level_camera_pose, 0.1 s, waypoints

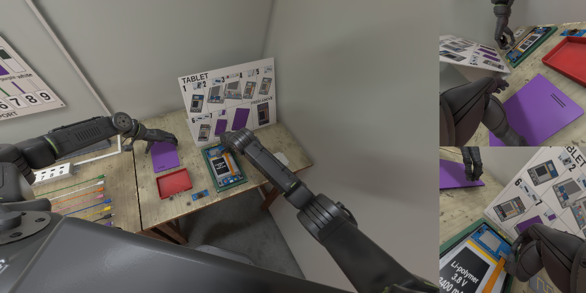R 23 604 421, -2 100 5, -36 -5 93, 0, tips 14 30 91, 16 48 92, 5 36 62, -8 34 55, -18 33 50. L -246 603 416, 1 100 -2, -93 0 -36, 81, tips 12 24 96, 18 -102 96, 3 -103 97, -10 -103 94, -24 -99 77. Base. Head 13 54. Camera 641, 0 81 58, 100 0 0
R506651355498600505464495593000t500500500i500500500m500500500r500500500l500500500 L438651354501600498407500464081t500500500i500500500m500500500r500500500l500500500 B500500500 E500500

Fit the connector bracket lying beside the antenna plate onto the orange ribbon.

R505655355498600505463495593000t500506500i500495500 Lt501499500l500499499 E497501
